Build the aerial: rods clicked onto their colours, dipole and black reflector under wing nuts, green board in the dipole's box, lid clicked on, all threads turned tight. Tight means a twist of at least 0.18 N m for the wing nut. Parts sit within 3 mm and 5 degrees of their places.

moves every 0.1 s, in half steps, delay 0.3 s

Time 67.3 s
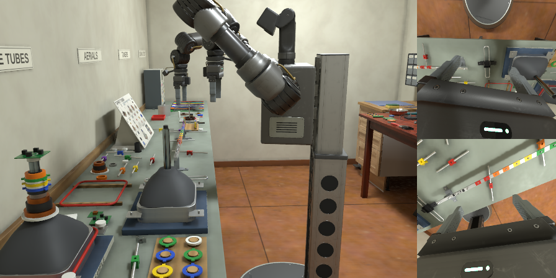C513 R465559708500600500518500598110e524480728 L506544606500600500481500402110e490465545

hold
R500494500 L500496500
R500484500e500484500 L500484500e500484500
R500466500e500466500 L500466500e500466500
R500452500e500452500 L500450500e500452498
R502442500e502448498 L502442498e504448497
R502444500e502450498 L502446498e504450499
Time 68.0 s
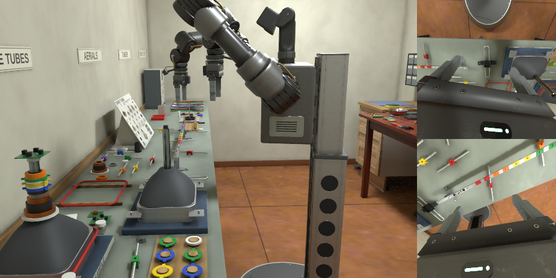C513 R465557708500600500518500598110e524479727 L506542606500600500481500402110e490464545

R500452498e500454500 L500454500e500454500
R500458498e498456500 L500458500e498456502
R498456500e500454500 L500456500e500454500
R500454500e500454500 L500454500e500454500
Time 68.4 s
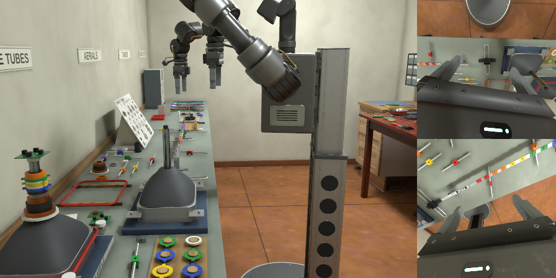C513 R466546708500600500518500598110e524469727 L507531606500600500481500402110e491454544

R502458500e500458502 L500458500e498456500
R502468500e497462504 L500468500e494462503
R500484500 L500484500e494478503
hold
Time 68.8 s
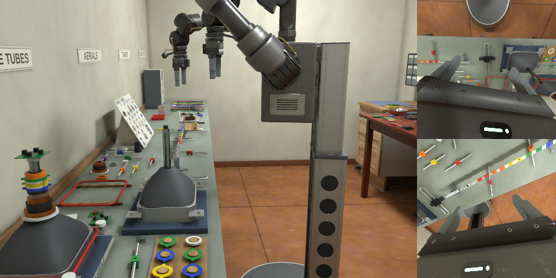C513 R465538708500600500518500598110e524460727 L506523606500600500481500402110e491445544

hold
hold
hold
R520506501500498500500
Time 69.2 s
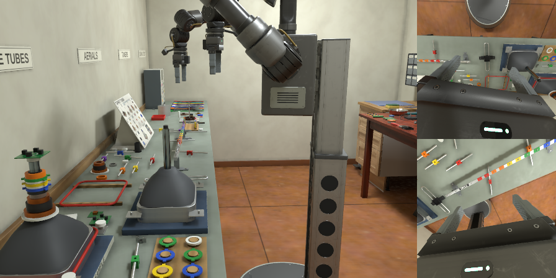C513 R465534708500600500518500598110e524455728 L506519606500600500481500402110e490440545

R542518504500496500500
R569532509500494500500
R585538511500492500500
R593542510500492500500
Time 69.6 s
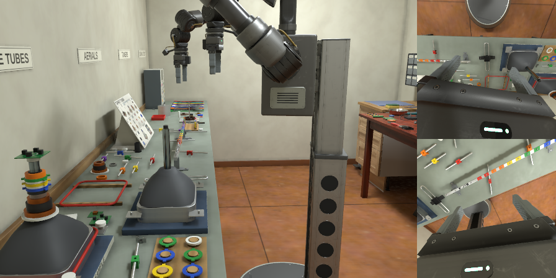C513 R468535708500600500517500598110e525455729 L506519606500600500481500402110e490440545

R594542508500492500500e557522554
R594544508500492500500e558522550
R588540508500492500500
R576534508500494498500
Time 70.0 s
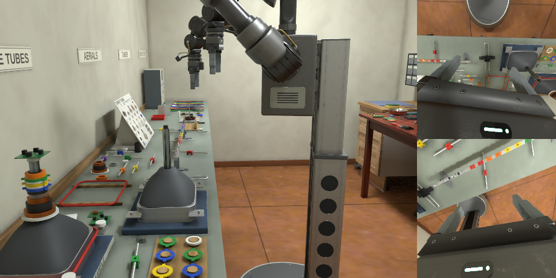C513 R485543710500600500512500599110e534459740 L506519606500600500481500402110e490440545

R558526506500496498500
R532514502
hold
hold
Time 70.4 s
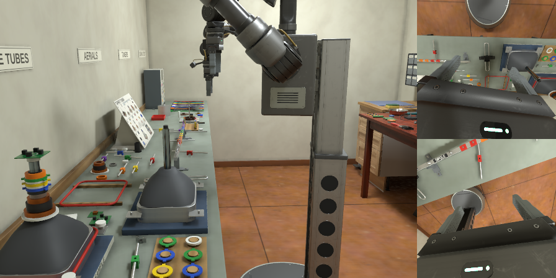C513 R502551711500600500507500600110e545464750 L506519606500600500481500402110e490440545

hold
R500500500
L493508495
L476522483500498500500
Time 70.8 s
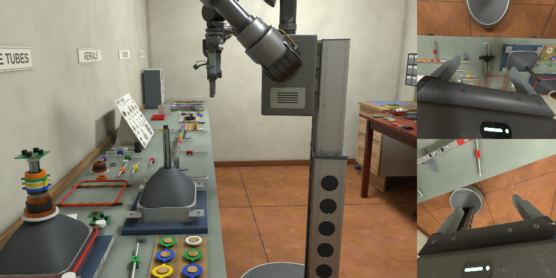C513 R504552711500600500507500600110e547466751 L506519606500600500481500402110e490440545

L462536471500490500500
L454542466500476500500e486518468
L452544463500462500460e493514465
L454542466500458500460e488518466
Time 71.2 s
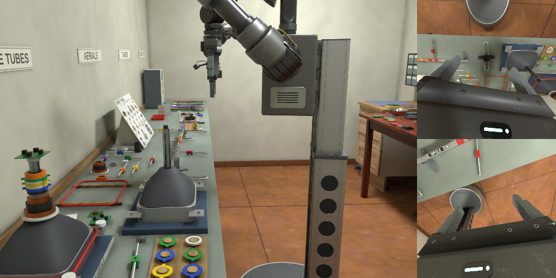C513 R504552712500600500507500600110e547466751 L504521604500600500483500402110e488441544

L458542468500458500460
L456542468500458502460
L454544468500458502460
L452542465500460500460
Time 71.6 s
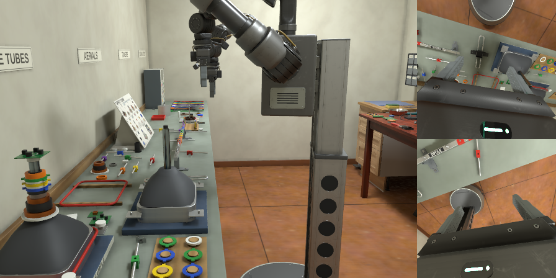C513 R504552712500600500507500600110e547466751 L494530597500600500508500400090e485446537

L454542466500460500466
L454542466500458500500
L456542468500458502500
L454542466500458502500e493518475
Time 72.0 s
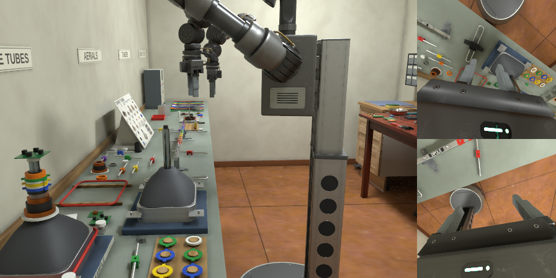C513 R504552712500600500507500600110e547466751 L485539590501600500536499407037e480453531

L456542468500460502500e499510478
L454542468500460502500e495518477
L456544466500458500500e489532474
L454542466500458500500
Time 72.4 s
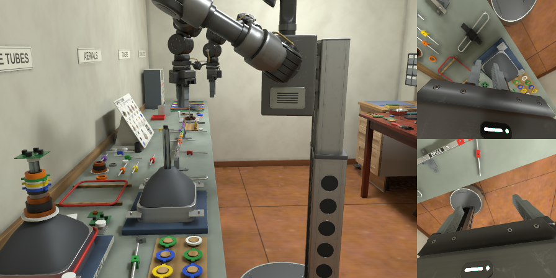C513 R504552712500600500507500600110e547466751 L475548584500600500562500422025e477460525

L454542466500460500500
L454542466500460500500
L456542468500458502500
L456544468500458502500
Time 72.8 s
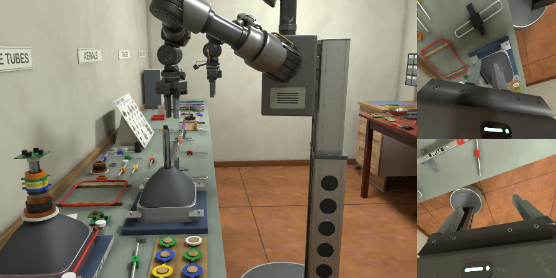C513 R504552712500600500507500600110e547466751 L466557577500600500582499443025e475465521

L454542468500458502500
L454544466500458500500
L454542466500458500500
L454542466500460502500
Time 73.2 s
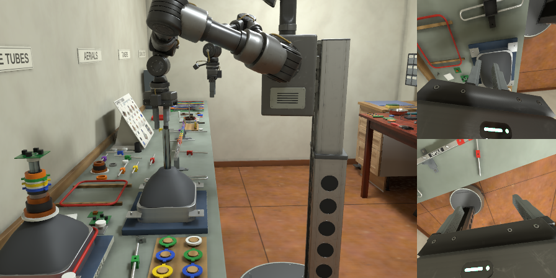C513 R504552712500600500507500600110e547466751 L457566571500600500595500469025e473473516

L454542466500460502500
L456544468500460500500
L454544468500458500500
L454542468500458502500
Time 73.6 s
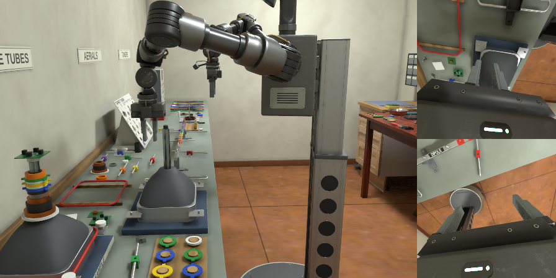C513 R504552712500600500507500600110e547466751 L447574564500600500600500498025e471480513

L454542466500458502500
L454540466500458502500
L454540466500460500500
L454540466500460500500
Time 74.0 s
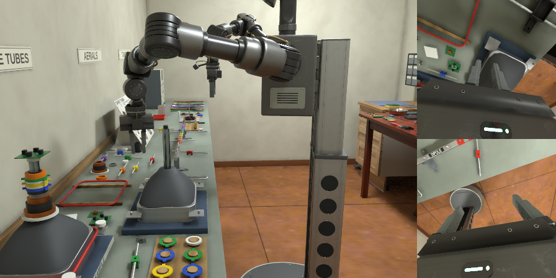C513 R504552712500600500507500600110e547466751 L438583557500600500596500527025e470488511

L452538465500458502500
L450536465500458502500
L456528468500464502500
L463520473500470500500
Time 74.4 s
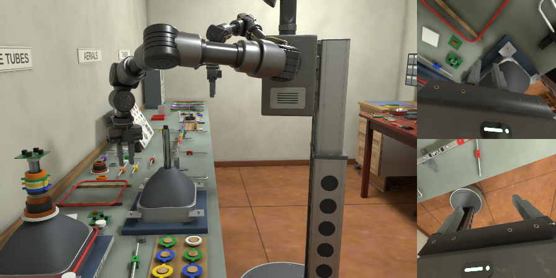C513 R504552712500600500507500600110e547466751 L428591550501600500584499554025e468495512

L474510480500480500500
L487504490
L496500497500498502500
hold
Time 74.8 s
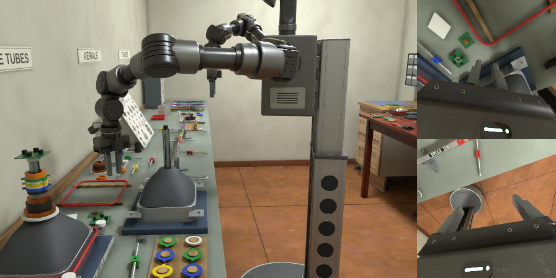C513 R504552712500600500507500600110e547466751 L420597544501600500569499572025e467501514

hold
hold
B500500494
B499500484
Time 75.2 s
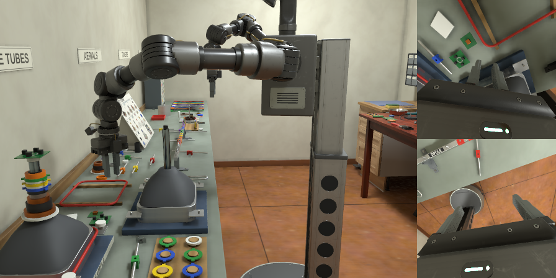C513 R504552712500600500507500600110e547466751 L419597543500600500567500574025e467502514

B498500471
R503500504 L501498504 B498500460
B497500449
L499498504 B497500440
R502500500 L500500502 B496500432
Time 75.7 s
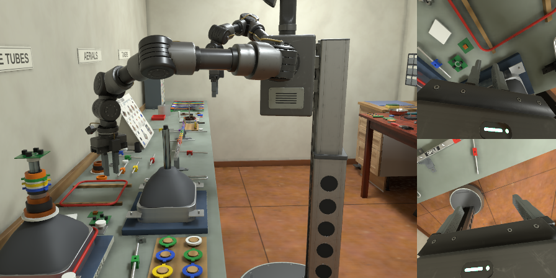C513 R508552714500600501511499599110e554466753 L417597550500600500570500571025e464502519

B496500426
L502500502 B496500422
B496500418
R502500500 B495500416
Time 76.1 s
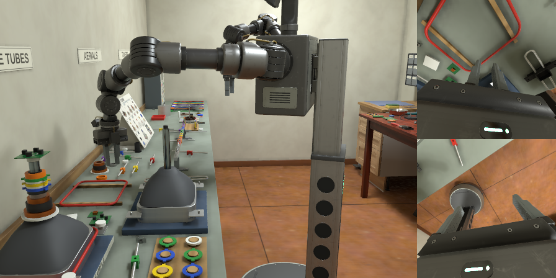C513 R529552726500600500527500596110e580466756 L411597578500600500581500559025e452502540

B495500417
B495500419
B496500424
B496500429
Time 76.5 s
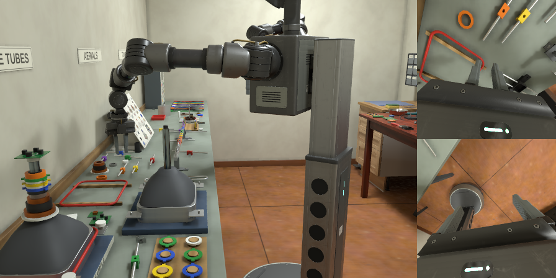C513 R560552735500600500548500588110e616466752 L411597619500600500592500538025e442502572

B497500437
R498500500 L498500498 B497500446
B497500456
B498500466
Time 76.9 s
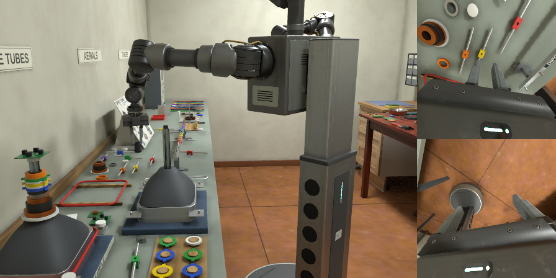C513 R591552737500600500566500575110e650466742 L420597656500600500599500517025e440502604

L499500496 B499500478
R496498499 B500500490
R494500501 L496502497
L496500497
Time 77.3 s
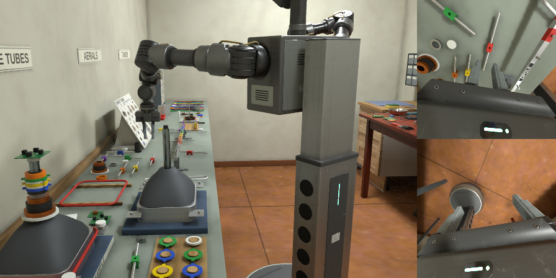C513 R610552735500600500576500565110e668466732 L430597678500600500600500504025e442502623

hold
hold
hold
hold
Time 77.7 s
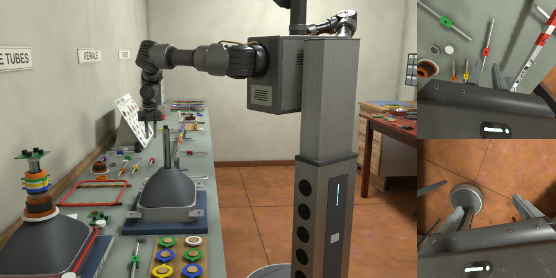C513 R611552734500600500577500564110e670466730 L431597680500600500600500502025e442502625

hold
L498524498
L499548494500498500500
L499564494
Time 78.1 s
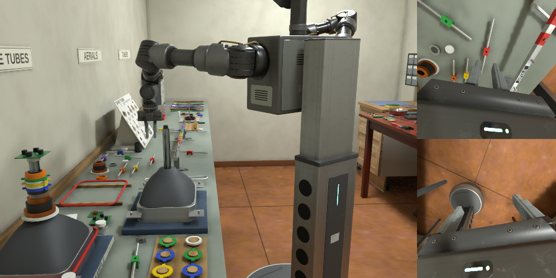C513 R611552734500600500577500564110e670466730 L431597680500600500600500502025e442502625

L499560496
L500548498
L500532498
L500514502
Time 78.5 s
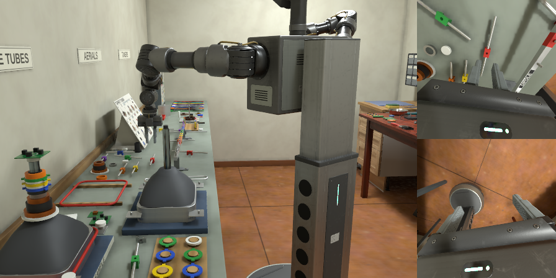C513 R611552734500600500577500564110e670466730 L430605679500600500600500503025e443507626

L500506500
hold
hold
hold
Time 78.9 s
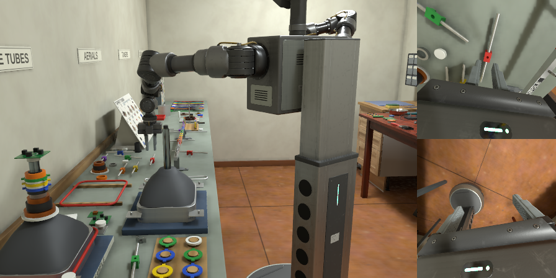C513 R611552734500600500577500564110e670466730 L430612679500600500600500503025e443512627

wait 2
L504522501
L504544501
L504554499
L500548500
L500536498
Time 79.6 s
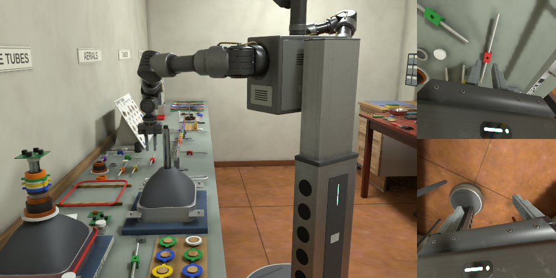C513 R611552734500600500577500564110e670466730 L430613679500600500600500503025e443513627

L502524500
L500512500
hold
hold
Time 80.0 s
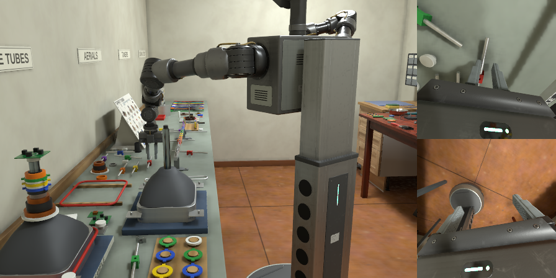C513 R611552734500600500577500564110e670466730 L431623679500600500600500503025e445520629

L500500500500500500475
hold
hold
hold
